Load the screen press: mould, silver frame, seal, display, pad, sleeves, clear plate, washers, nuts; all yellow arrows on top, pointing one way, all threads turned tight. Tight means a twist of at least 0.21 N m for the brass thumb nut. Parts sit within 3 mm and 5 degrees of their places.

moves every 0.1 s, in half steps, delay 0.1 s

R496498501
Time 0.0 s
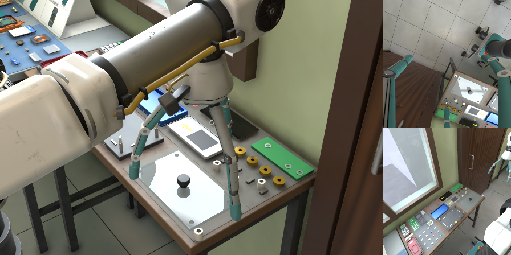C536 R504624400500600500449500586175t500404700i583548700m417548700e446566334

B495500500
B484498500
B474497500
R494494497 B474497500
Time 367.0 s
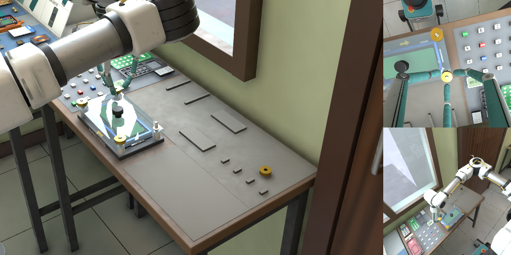C536 R452676547500600500489500599035t500477699i521512700m479512700e490588464

R499500501499338499500e504520499
R499498501499338499500
R497498500499338499500
R497498500500338500500e504518499
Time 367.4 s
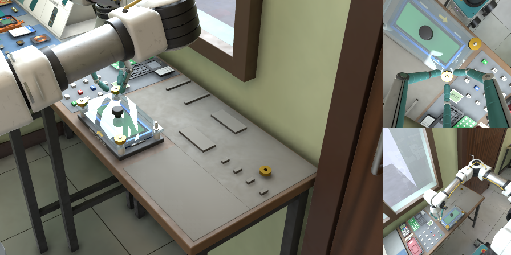C536 R452676547500600500415500553035t500477699i521512700m479512700e490591464

R497498500500338500500
R497498500500338500500
R497500500500336500500e501514501
R499500501500336500500
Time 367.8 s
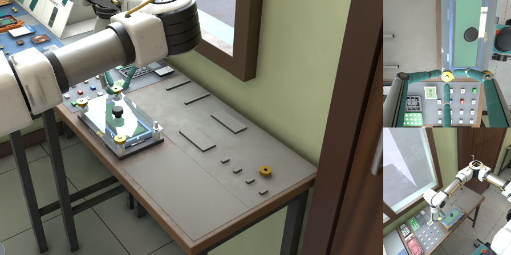C536 R452676547500600500406500467035t500477699i521512700m479512700e491594464

R499498501501336499500
R497498500501338499500e503510497
R497498500500338497500t500502500i497499500m503498500
R497498500499338499500t500508500i492496500m508495500
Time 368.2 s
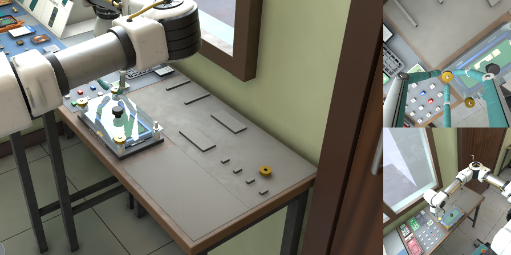C536 R452676547500600500467500406035t500477699i521512700m479512700e491595464

R496498501499346499500t500501500i498499499m503498499
R499498501500388500500t500506498i492495497m508496497
R497498500500434500500t500503500i500499500m501500500
Ri502501501m499501501
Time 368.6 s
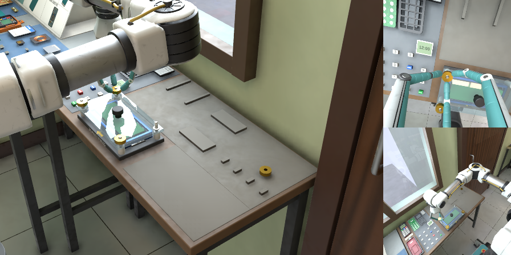C536 R452676547500600500542500409020t500483698i514508698m486508698e491597464

R497500500t500502501
Rt500500499i499499500m502500500
Rt500504499i492496498m508496498
Rt500505498i491495497m509495497
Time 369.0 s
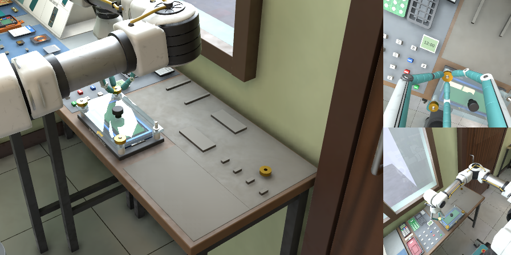C536 R452676547500600500548500413021t500484699i516509699m485509699e491597464

Ri492496498m509495497
Rt500505499i493496498m508496497
R499506501t500505499i491495498m510495497
R499510501500508500500t500506498i490495497m511494496e500500500
R499516501500538500500t500507498i489494496m512493496e500502500
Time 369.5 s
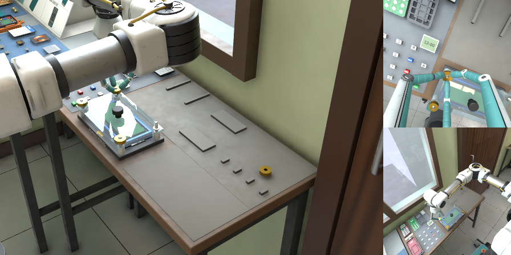C536 R452676547500600500548500412014t500487698i512507698m487507699e491597464

R499520501500574500500t500508497i487493495m514492495e500504500
R499520501500602500500t500510497i486492495m515492495e501504499
R499520501500616500500i484491494m516491494e500508503
R499520501499620501500t500512496i483491494m517490493e500508503
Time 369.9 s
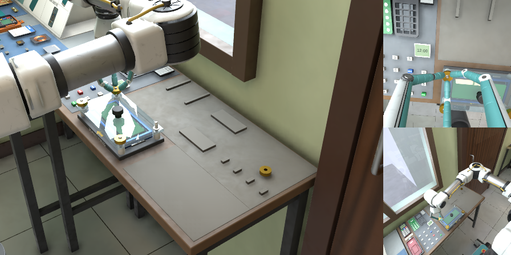C536 R452676547501600501504501400014t500488698i513507698m488507698e491596464

R499520501499622501500t500513496i481490493m519489493e501504499
R500520500499622501500t500514495i480489492m520488492e500502500
R500520500499622501500t500515495i478488492m521487491e501502499
R499520499500614500500t500516494i477488491m522486490
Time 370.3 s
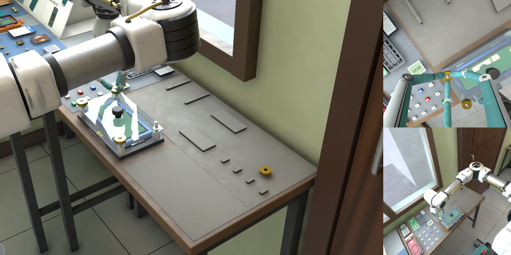C536 R452676547500600501442501419014t500488698i513507698m488508698e491595464

R499520499500604500500
R497520500500598500500
R497520500499594501500
R497520500499594501500e500502500
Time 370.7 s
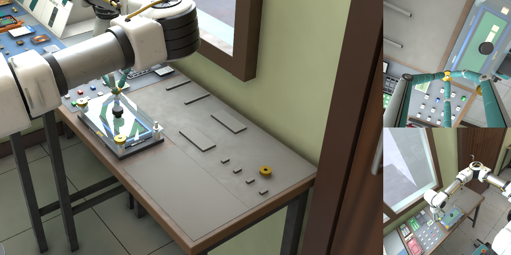C536 R452676547501600501408501461014t500488698i513507698m488507698e491595465

R497520500499592501500
R497520500500592500500
R497520500500592500500
R497520500500592500500
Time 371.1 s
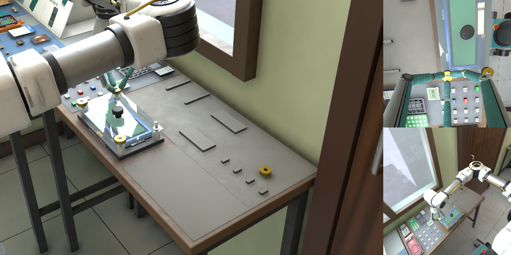C536 R452676547501600500401501510014t500487698i513506698m489507698e491593465

R497520500499592501500e501502499
R497520500499592501500e500500500
R496520499499588501500e500500500
R494520497500566500500
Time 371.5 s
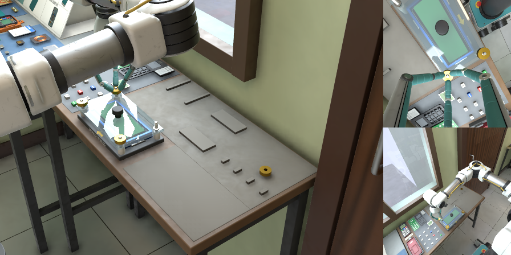C536 R452676547501600500417500556015t500487698i517504698m492509698e490592465

hold
R494520497
hold
hold
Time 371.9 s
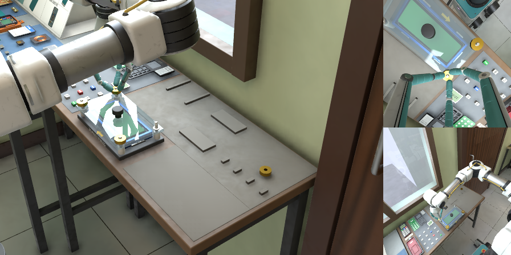C536 R452676547501600500427500568016t500487697i517502698m493510698e490592465

hold
R494520497499458501500
R494520497499414501500
R494520497499378501500e504522499
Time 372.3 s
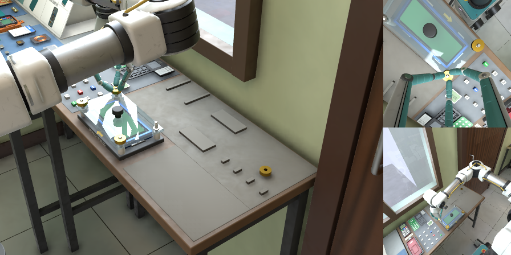C536 R452676547500600500416500554015t500487697i515503698m491509698e490593465

R497520500500364500500e503518500
R499520501500358500500e503518500
R499520501499354499500e503520500
R497520500499354499500e503520500
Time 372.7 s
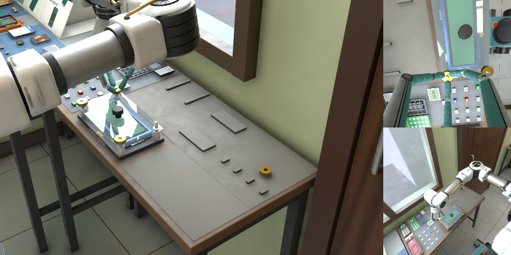C536 R452676547500600501402500482015t500487697i514504698m489509698e491594464

R497520500499354499500e503520500
R497520500497354500500e504520496
R497520500497360500500e504518496
R497520500499398501500
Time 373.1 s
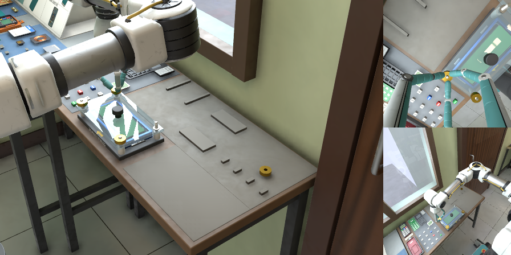C536 R452676547500600500444500417015t500487697i514504698m489509698e491595465

R497520500500440500500
hold
hold
hold
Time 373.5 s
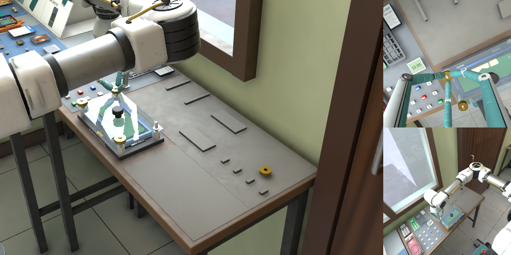C536 R452676547500600501467501406015t500487697i514504698m489509698e491596464

hold
R499520501499528501500
R499520501499556501500
R499520501500578500500
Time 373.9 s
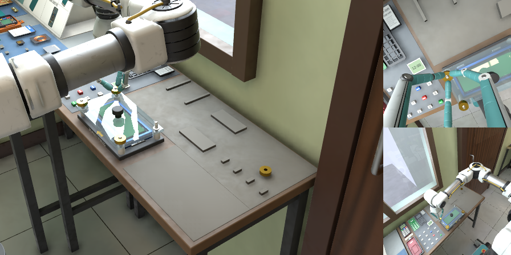C536 R452676547500600500457500410015t500488697i514504698m490509698e491596464

R497520500500588500500e501504499
R497520500500590500500e501502499
R497520500499592501500e501502499
R497520500499592501500e501504499
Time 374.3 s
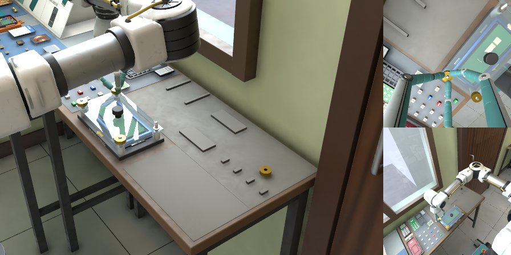C536 R452676547501600501420501440015t500487697i515504698m490509698e491595465

R497520500499592501500e501504499
R497520500500592500500
R497520500500592500500
R497520500500592500500
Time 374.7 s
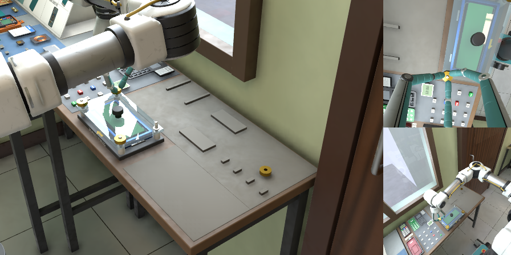C536 R452676547501600500401501485015t500487697i515504698m490509698e491594465

R497520500499592501500
R497522500499592501500e500502500
R497522500500592500500
R497522500500592500500
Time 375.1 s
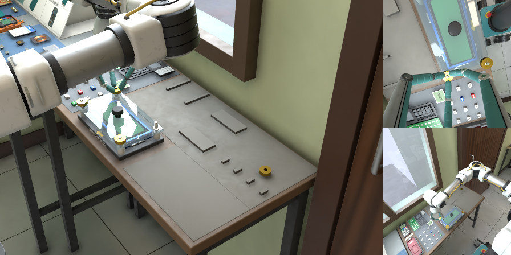C536 R452676547501600500406501535015t500487697i515504698m490509698e490593465

R497522500500588500500
R497522500501564501500
R497522500500538500500
hold
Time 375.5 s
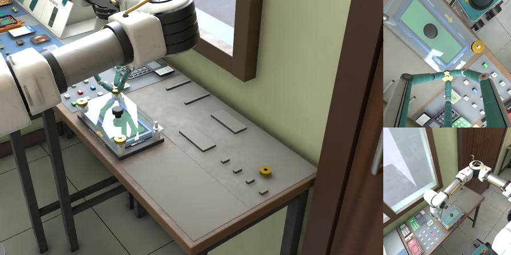C536 R452676547501600501426500567015t500487697i515504698m490509698e490592465

hold
hold
hold
R497522500499544501500e501504499
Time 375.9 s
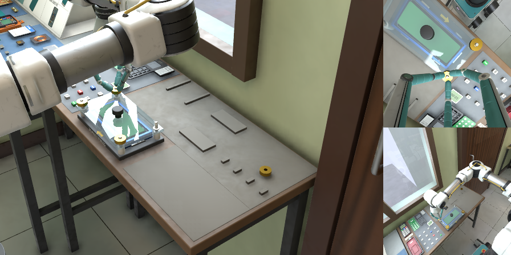C536 R452676547501600500428500569015t500487697i515504698m490509698e490592465

R497522500500588503500e501500499
R497522500501622501500e501498499
R497522500500636500500e500498500
R496522501500642500500e499498501
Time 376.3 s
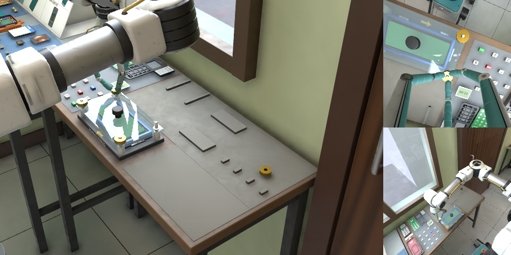C536 R452676547500600500473500596015t500487697i515504698m490509698e490590465

R496522501500644500500e499498501
R496522501500644500500e499498501
R496522501500644500500e499498501
R496522501500644500500e500494497
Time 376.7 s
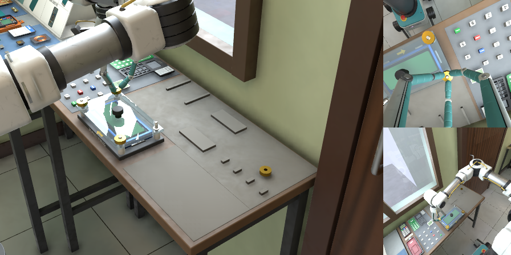C536 R452676547501600500549500587015t500487697i515503698m490509698e489588465

R496522501500646500500e499490499
R496522501500646500500
R497522503500638500500
R496520504500602500500
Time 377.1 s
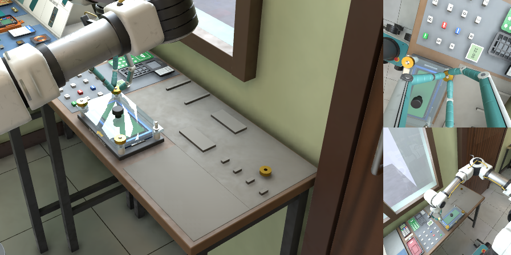C536 R452676546500600500596500528016t500488697i517499697m494513697e489586465

R497520506500560500500
hold
hold
hold
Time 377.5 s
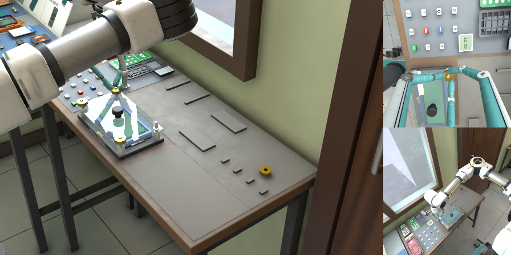C536 R451676546500600500600500504017t500489696i518498697m496515696e489585465

hold
R499512507
R499504507
R499496507
R499490507t500514496i474496492m514481493
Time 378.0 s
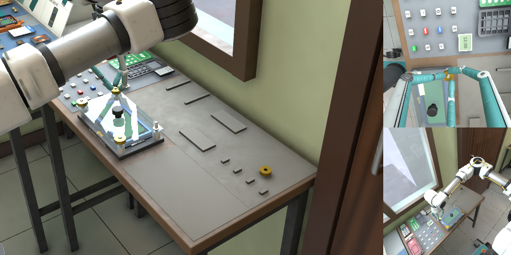C536 R451676546500600500600500503017t500489697i518498698m496515697e489585465

R499484507t500508498i481499495m508485496
R499480504t500496501i494507499m495492500
R501476501501500499500t500489502i504513501m485498502
R506476491501492499500t500486503i510514503m484500502
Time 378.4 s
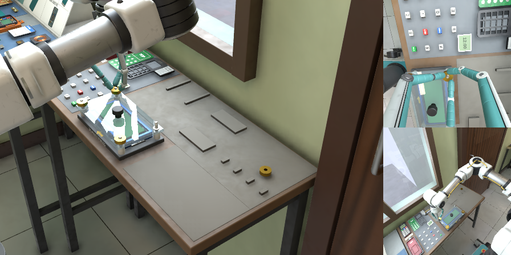C536 R452675547500600500600500503008t500488697i509501696m493508697e489584465

R527488476500470500500m488504502e518492467
R551498460500446500500
R579506440500420500500t500499500
R597510425500398500500
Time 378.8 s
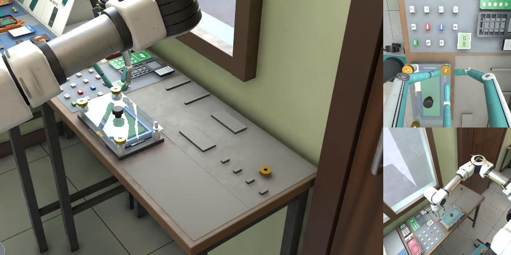C536 R457673543500600500598500521035t500476700i521512700m479512700e493583458

R610514415500386500500
R614514411499378499500e548524390
R616514409499376499500
R616514409499376499500
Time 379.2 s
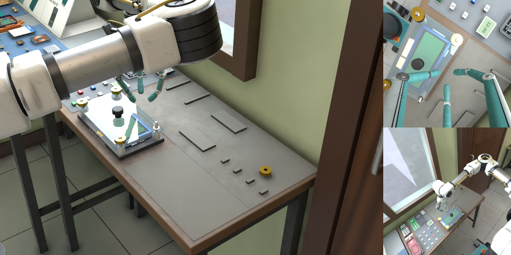C536 R475675530500600501567499574036t500476700i521512700m479512700e501587440

R616516409499376499500
R616516409499376499500e522524392
R616514409499374499500e515520400
R614514411499374499500e510518405
